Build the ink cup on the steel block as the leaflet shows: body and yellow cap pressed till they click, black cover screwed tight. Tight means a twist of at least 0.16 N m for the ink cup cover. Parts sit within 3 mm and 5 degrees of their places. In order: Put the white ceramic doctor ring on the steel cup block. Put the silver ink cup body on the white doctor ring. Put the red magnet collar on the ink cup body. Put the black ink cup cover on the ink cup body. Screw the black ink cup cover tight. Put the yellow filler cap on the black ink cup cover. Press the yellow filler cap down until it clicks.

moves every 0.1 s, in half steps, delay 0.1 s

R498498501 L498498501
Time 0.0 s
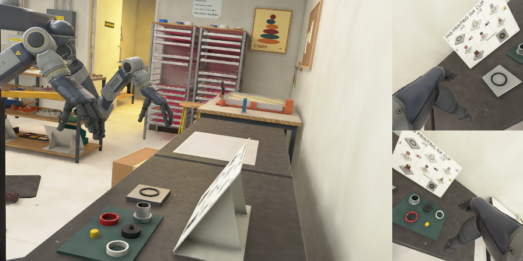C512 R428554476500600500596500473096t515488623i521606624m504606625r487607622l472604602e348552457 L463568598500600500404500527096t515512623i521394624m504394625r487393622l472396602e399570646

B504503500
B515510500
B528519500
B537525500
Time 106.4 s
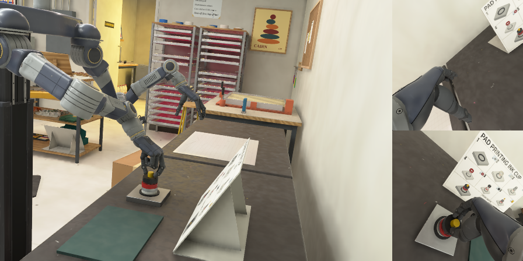C512 R468608564500600500596500473024t515527624i524565626m506566626r490540566l479539559e421537497 L498568654500600500404500527096t515512623i521394624m504394625r487393622l472396602e415566668

Rt500504500i500493500m500494500
Rt500504500i500492499m500494500
Rt500501500i499496499m500499500
Rt501507498i499495498m500497498
Rt501514496i498493497m500495497r500500497l500500498
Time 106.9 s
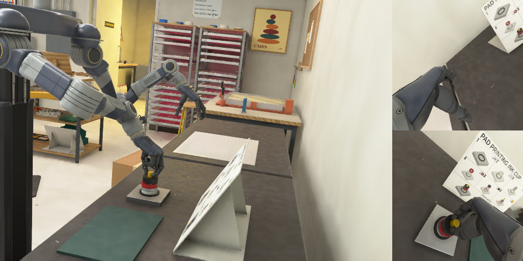C512 R468608564500600500596500473016t515529625i524558626m506561626r490540566l479539559e421537497 L498568654500600500404500527096t515512623i521394624m504394625r487393622l472396602e415566668

Rt502518494i498491496m500492496l501500497
Rm500493497r500500497
Ri498490497m500492497r500500497l501501497
Rr500500497
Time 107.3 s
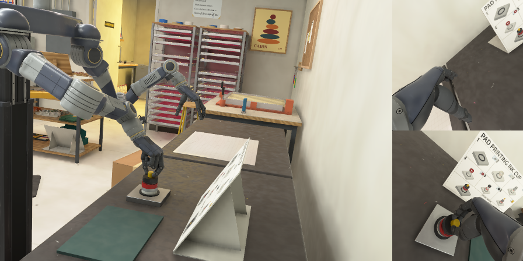C512 R468608564500600500596500473014t515531624i524558626m506561625r490540563l479539557e421537497 L498568654500600500404500527096t515512623i521394624m504394625r487393622l472396602e415566668

R497496499l500500498
R497494499r500500497l500500498
R499492498
Rr500501497l500501498
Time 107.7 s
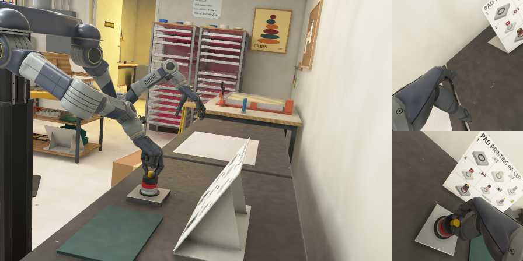C512 R468608564500600500596500473013t515531624i524558626m506561626r490540559l479540554e421537497 L498568654500600500404500527096t515512623i521394624m504394625r487393622l472396602e415566668

hold
hold
R497494499r499501499l500501499
R497492499
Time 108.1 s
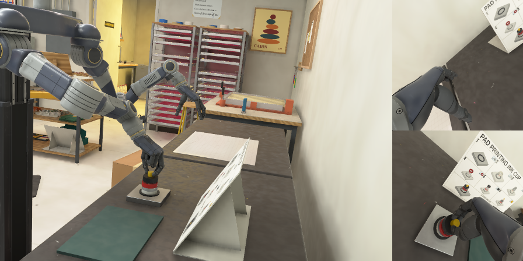C512 R468608564500600500596500473013t515531624i524558626m506561626r490541557l479540552e421536497 L498568654500600500404500527096t515512623i521394624m504394625r487393622l472396602e415566668

hold
Rr500502499l500501499
hold
hold
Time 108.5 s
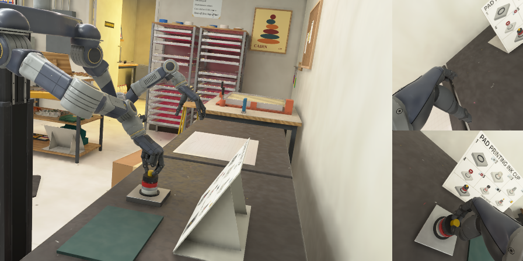C512 R468607564500600500596500473013t515531624i524558626m506561626r490543556l478542551e421536497 L498568654500600500404500527096t515512623i521394624m504394625r487393622l472396602e415566668

R497500499
R497504499
R497506499e502500504
R495508498e502500504
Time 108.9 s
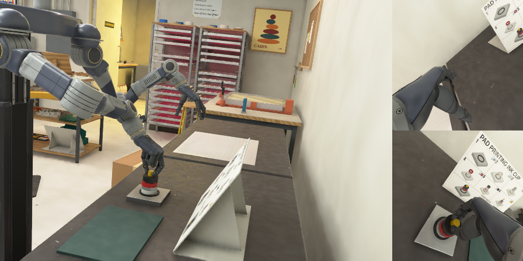C512 R468607564500600500596500473013t515531624i524558626m506561626r490543556l478542551e421536497 L498568654500600500404500527096t515512623i521394624m504394625r487393622l472396602e415566668

R495508498e501500502
hold
hold
R495502498
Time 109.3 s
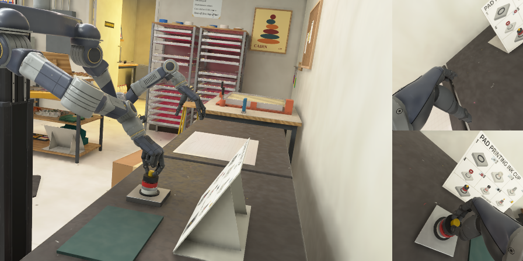C512 R468608564500600500596500473013t515531624i525558626m506561626r490543556l478542551e422536497 L498568654500600500404500527096t515512623i521394624m504394625r487393622l472396602e415566668

R495498498499500503500
R497498499497500503500
R501498502497500503500
R503498501497500503500
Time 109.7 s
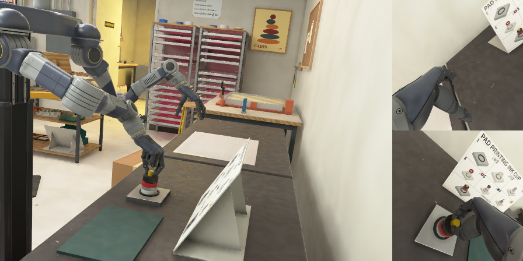C512 R468607564498600499596501473013t515531624i525558626m506561626r490543556l478542551e422535498 L498568654500600500404500527096t515512623i521394624m504394625r487393622l472396602e415566668

R503498501499500503500
R501498502
R500500500
R497502499501500497500
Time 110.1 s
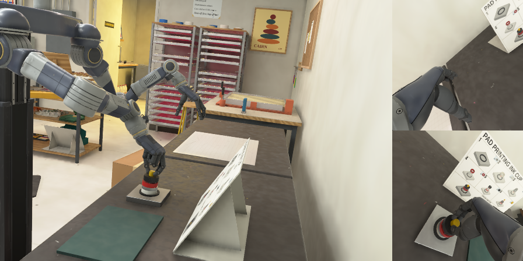C512 R469608564497600498596503473013t515531624i525558626m506561626r490543556l478542551e423535499 L498568654500600500404500527096t515512623i521394624m504394625r487393622l472396602e415566668

R492504497502500495500
R490504496503500497500
R490506496503500497500
hold
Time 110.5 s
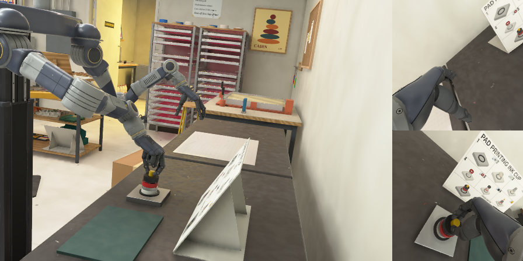C512 R469608564500600500596500473013t515532624i525558626m506561626r490543556l478542551e422536498 L498568654500600500404500527096t515512623i521394624m504394625r487393622l472396602e415566668

hold
hold
R494500496
R494494496
R495492498
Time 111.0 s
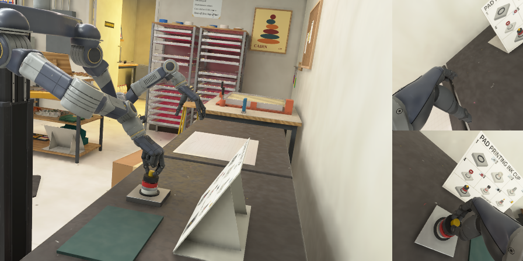C512 R468608564500600500596500473013t515532624i525558626m506561626r490543556l478542551e421536497 L498568654500600500404500527096t515512623i521394624m504394625r487393622l472396602e415566668

R497490499
hold
hold
hold
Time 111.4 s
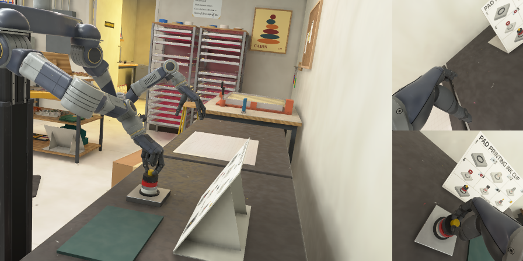C512 R468606564500600500596500473013t515531624i525558626m506561626r490543556l478542551e422536497 L498568654500600500404500527096t515512623i521394624m504394625r487393622l472396602e415566668

hold
hold
R502496499500500504500
R504496500497500510500
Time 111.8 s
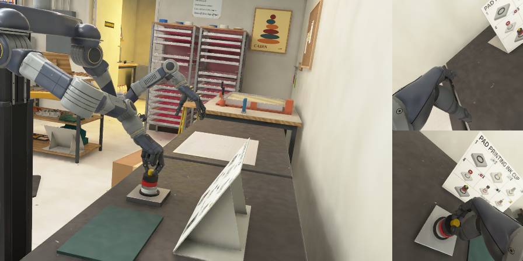C512 R468606564500600500596500473013t515531624i525558626m506561626r490543556l478542551e422536497 L498568654500600500404500527096t515512623i521394624m504394625r487393622l472396602e415566668

R507496501497500510500
R507498501497500508500
R506496500498500505500e509490511
R503496501
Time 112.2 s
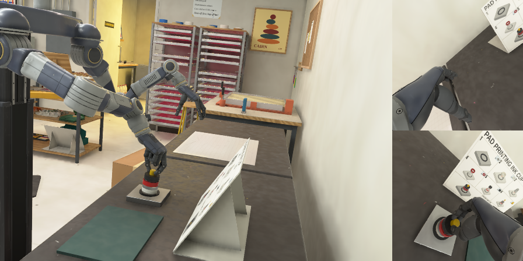C512 R470606564493600498596506473013t515531624i525558626m506561626r490543556l478542551e423535499 L498568654500600500404500527096t515512623i521394624m504394625r487393622l472396602e415566668

R503498501
hold
R497500499501500497500
R495500498502500495500
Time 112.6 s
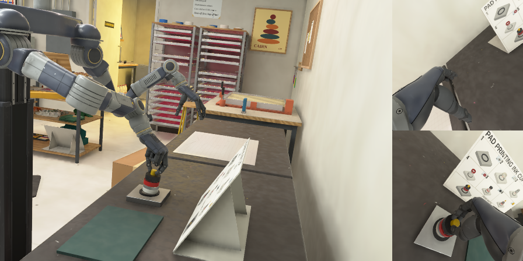C512 R471606564492600498596507473013t515531624i525558626m506561626r490543556l478542551e424534500 L498568654500600500404500527096t515512623i521394624m504394625r487393622l472396602e415566668

R492502497503500492500
R490504496503500490500t502515496m499491496
R488506496501500493500
R490508496500500496500
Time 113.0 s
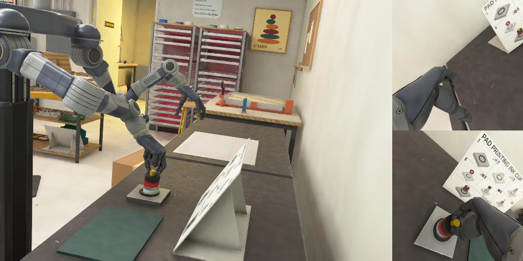C512 R469607564498600500596502473013t515531624i524557626m506560625r490543556l478542551e422535498 L498568654500600500404500527096t515512623i521394624m504394625r487393622l472396602e415566668

R492506497501500497500
R492506497
hold
R495506498
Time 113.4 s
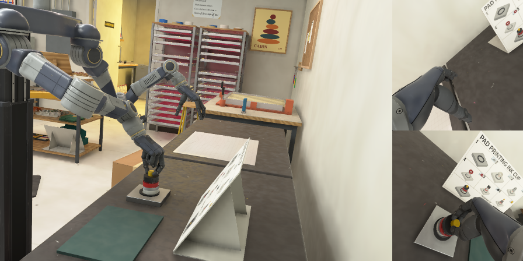C512 R468607564500600500596500473013t515530625i524557626m505559625r490543556l478542551e422536497 L498568654500600500404500527096t515512623i521394624m504394625r487393622l472396602e415566668

Rm500494497
hold
hold
R492504497500500496500
R488502496503500490500
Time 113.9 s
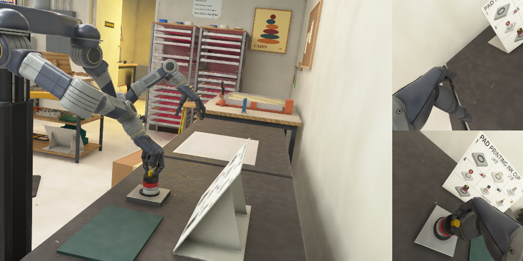C512 R468608564500600500596500473013t515530625i524557626m505560625r490543556l478542551e422536497 L498568654500600500404500527096t515512623i521394624m504394625r487393622l472396602e415566668

R485498495503500490500
R486496497503500490500t503517495
R490494497
R493492499
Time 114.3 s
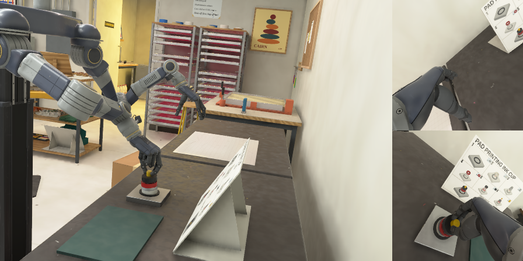C512 R466607563507600502596493473013t515530625i524557626m505560625r490543556l478542551e420538495 L498568654500600500404500527096t515512623i521394624m504394625r487393622l472396602e415566668

R497490497e504488500
hold
R497496499
hold
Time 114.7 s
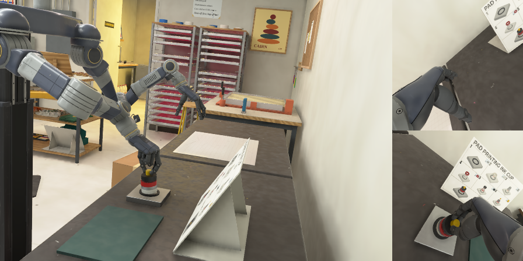C512 R466606563508600502596493473013t516530625i524557626m505560625r490543556l478542551e420536495 L498568654500600500404500527096t515512623i521394624m504394625r487393622l472396602e415566668

Rt501517495
hold
hold
hold
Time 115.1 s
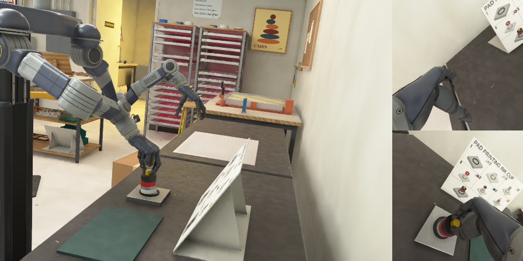C512 R466606563508600502596493473013t515531625i524557626m505560625r490543556l478542551e420536495 L498568654500600500404500527096t515512623i521394624m504394625r487393622l472396602e415566668

hold
R501496502496500500500
R502496504491500499500
R502498504
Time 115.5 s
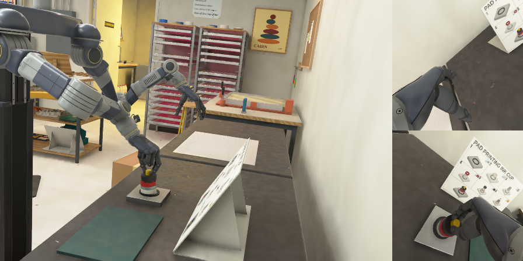C512 R466606563508600501596492473013t515531625i524557626m505560625r490543556l478542551e421536495 L498568654500600500404500527096t515512623i521394624m504394625r487393622l472396602e415566668

R502500504497502499500
hold
hold
hold
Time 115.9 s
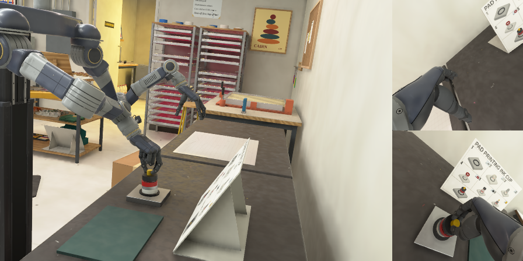C512 R467607564508600497596491473013t515531625i524557626m505560625r490543556l478542551e422536498 L498568654500600500404500527096t515512623i521394624m504394625r487393622l472396602e415566668

R497496499
R498492501
R499492503t500517495m501494498
R499496503
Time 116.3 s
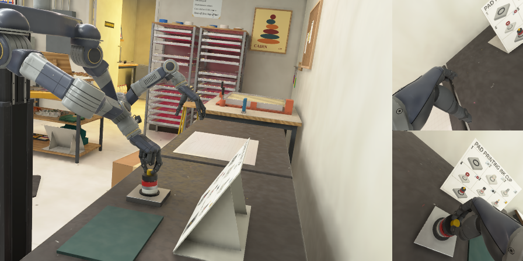C512 R467606564508600497596491473013t515531625i524557626m505560625r490543556l478542551e422536498 L498568654500600500404500527096t515512623i521394624m504394625r487393622l472396602e415566668

hold
R498496501
hold
hold
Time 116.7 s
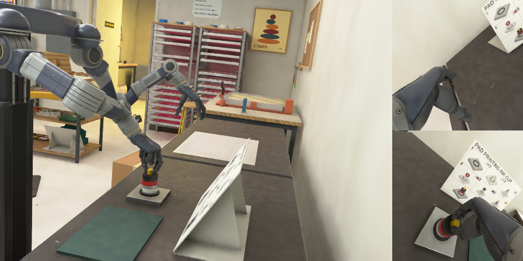C512 R467606565508600497596491473013t514531624i524557626m507561626r490543556l478542551e422536499 L498568654500600500404500527096t515512623i521394624m504394625r487393622l472396602e415566668

hold
hold
hold
R497498497498500496500t503516495m499492497
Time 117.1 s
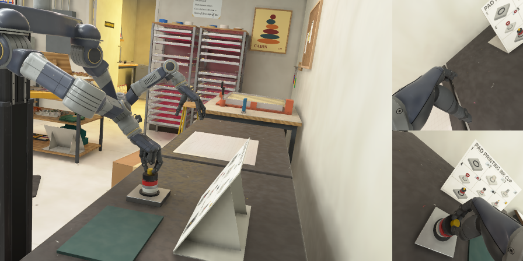C512 R467606565508600497596491473013t514531624i524557626m507561626r490543556l478542551e422536499 L498568654500600500404500527096t515512623i521394624m504394625r487393622l472396602e415566668

R496500495498500494500
R496502495
R496502495500500496500
R497502497
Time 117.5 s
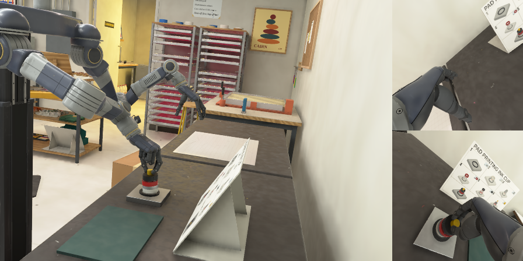C512 R467606564511599496596489473013t515531624i524557626m506561626r490543556l478542551e422536499 L498568654500600500404500527096t515512623i521394624m504394625r487393622l472396602e415566668

hold
R494500500
R492500501
R492498501
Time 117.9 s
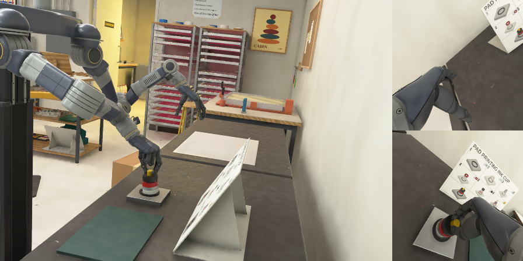C512 R467607564512599497595487473013t515531624i524557626m506561626r490543556l478542551e422537499 L498568654500600500404500527096t515512623i521394624m504394625r487393622l472396602e415566668

R491498499
hold
hold
hold
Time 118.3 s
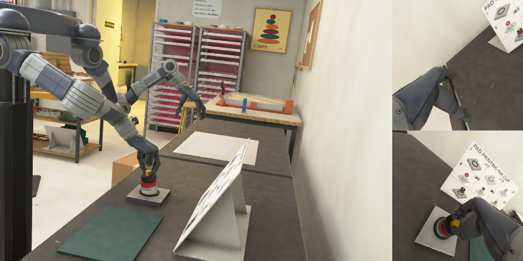C512 R465607564512599497595487473013t515531624i524557626m506561626r490543556l478542551e422538499 L498568654500600500404500527096t515512623i521394624m504394625r487393622l472396602e415566668

R496498500
R494498500
R496500500501500502500
R497500499502500506500
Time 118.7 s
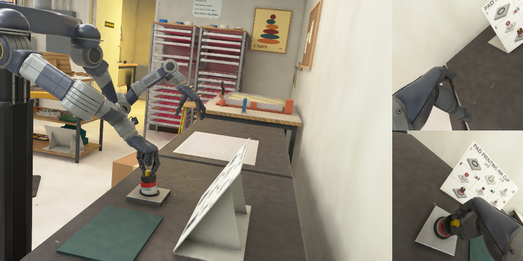C512 R465607564512599497595487473013t515531624i524557626m506561626r490543556l478542551e422538499 L498568654500600500404500527096t515512623i521394624m504394625r487393622l472396602e415566668

R503502497501500508500
R505504496502498510500
R506504498505498511500e501492497
R507502497505500511500
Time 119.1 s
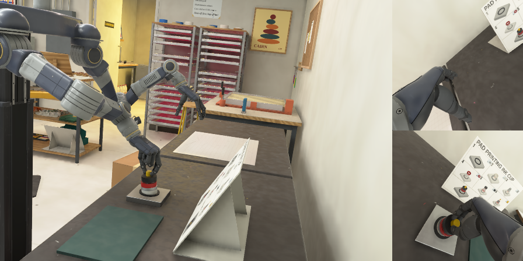C512 R466608564506600498596494473013t515531624i524557626m506561626r490543556l478542551e421537498 L498568654500600500404500527096t515512623i521394624m504394625r487393622l472396602e415566668

R506502498504500509500
R505502496502500506500
hold
hold
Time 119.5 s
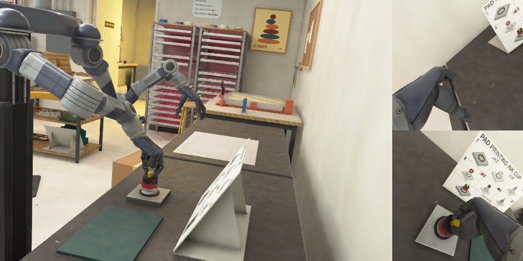C512 R468608564500600500596500473013t515531624i524557626m506561626r490543556l478542551e421536497 L498568654500600500404500527096t515512623i521394624m504394625r487393622l472396602e415566668

hold
R497502497t501508498i499495499m500496499
Rt499500500i500499500m500499500
Rt500498500i500501500m500501500
Rt500497500i499503500m500503500
Rt500496500i499504500m500504500
Rt500493500i500511499m500508500r500499502l500499501
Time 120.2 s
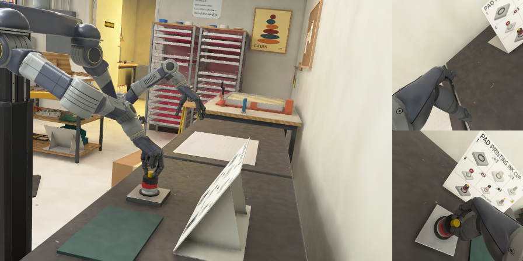C512 R468609564500600500596500473017t515529625i525560627m506562626r490543556l478542551e421536497 L498568654500600500404500527096t515512623i521394624m504394625r487393622l472396602e415566668

Rt500486500i501520498m500515499r500496504l501498505
Rt500480500i499526498m500520499r500499505l500498503
Ri499518499m500517499r500499503l501498505
Rt500491500i499508500r500501505l501499504
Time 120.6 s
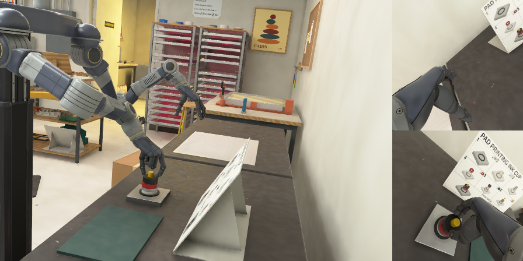C512 R468609563500600500596500473048t515516625i525579625m506577625r490540559l478540554e421536497 L498568654500600500404500527096t515512623i521394624m504394625r487393622l472396602e415566668

hold
hold
Rr500500502l500500502
hold
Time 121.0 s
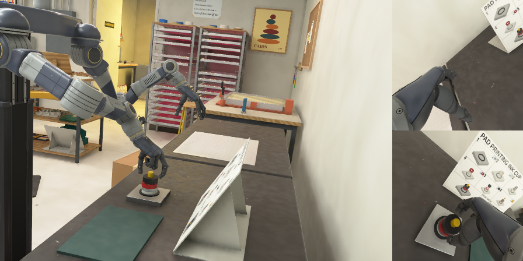C512 R468609564500600500596500473066t515506625i524587625m506587625r490541564l479539559e421536497 L498568654500600500404500527096t515512623i521394624m504394625r487393622l472396602e415566668

R497492499r500499501
R497480499r500499501
R497464497
R496450495e507470491
R485442480
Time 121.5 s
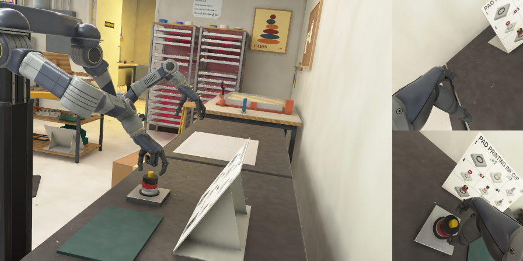C512 R468605563500600500596500473066t515506625i524587625m506587625r490540566l479539560e422535496 L498568654500600500404500527096t515512623i521394624m504394625r487393622l472396602e415566668

R467444457
R451452438
R445462428e459474426
R443468424e452474429
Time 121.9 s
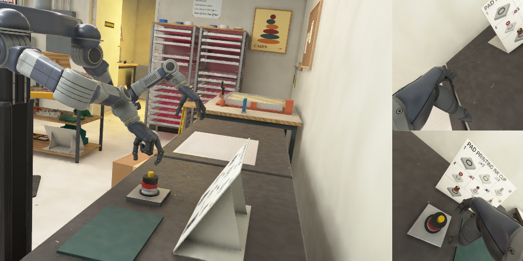C512 R462593555501600500596500473066t515506625i524587625m506587625r490540566l479539560e418529486 L498568654500600500404500527096t515512623i521394624m504394625r487393622l472396602e415566668

R444472426e445474429
R447474433
R454478441
R464482454
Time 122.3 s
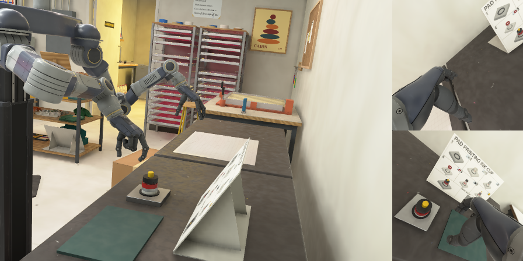C512 R450587540501600501596499473066t515507625i524587625m506587625r490540566l479539560e406523470 L498568654500600500404500527096t515512623i521394624m504394625r487393622l472396602e415566668

R474486467
R484492481
Re497488497
hold
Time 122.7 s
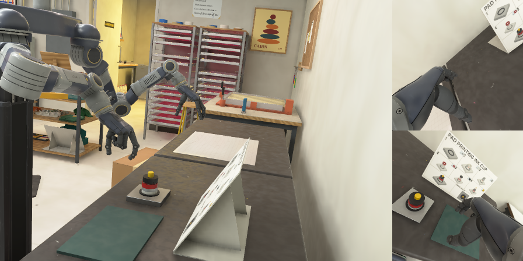C512 R444584532501600500596500473066t515506625i524587625m506587625r490540566l479539560e398521463 L498568654500600500404500527096t515512623i521394624m504394625r487393622l472396602e415566668

R499500498498500501500
hold
R497498499
hold
